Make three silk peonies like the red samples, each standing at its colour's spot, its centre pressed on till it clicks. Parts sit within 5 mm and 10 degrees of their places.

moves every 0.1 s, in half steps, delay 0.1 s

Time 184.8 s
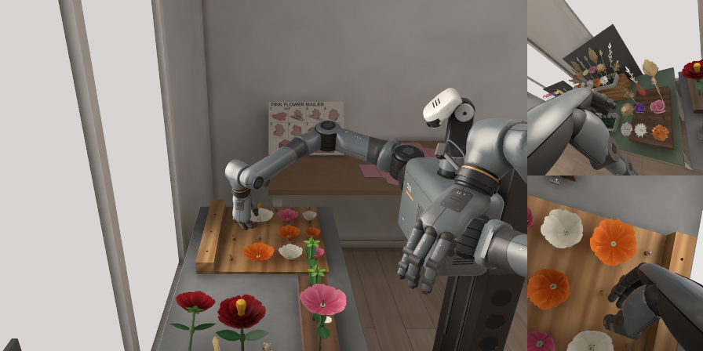C525 R489705597531568567472573438020t517528623i525565625m506565625r487540567e556634618 L568612399500600500580500560096t517513622i529394623m506393625r482393621e649626403

R489518555500494500500
R493512539
R496508522
hold
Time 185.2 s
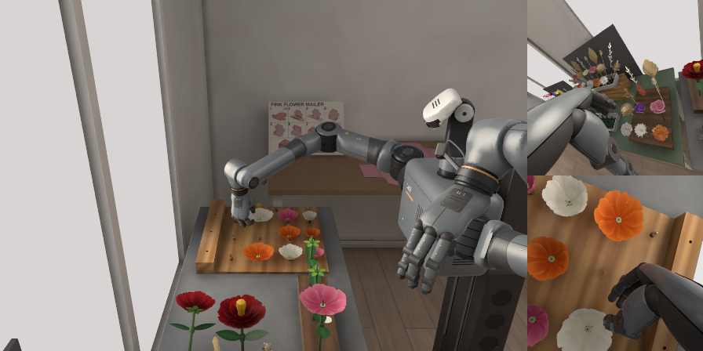C525 R487708606529568567474573437020t517528623i525565625m506565625r487540567e557636620 L568612399500600500580500560096t517513622i529394623m506393625r482393621e649626403

R499500502
hold
hold
R502512501
R504524506500498500500
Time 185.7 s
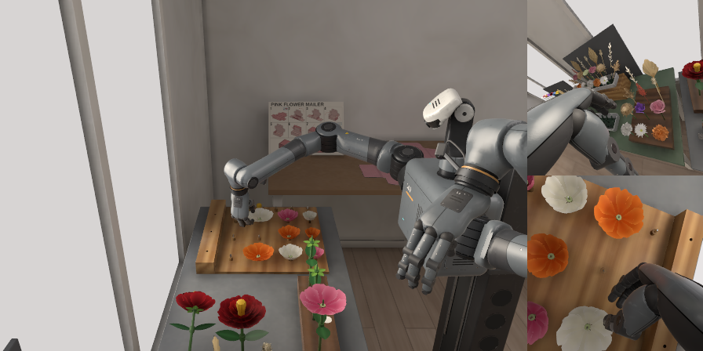C525 R487708606529568567473573437020t517528623i525565625m506565625r487540567e557636620 L568612399500600500580500560096t517513622i529394623m506393625r482393621e649626403

R505534513
R507536519
R511532523
R512524526t500502501i500496500m500496500
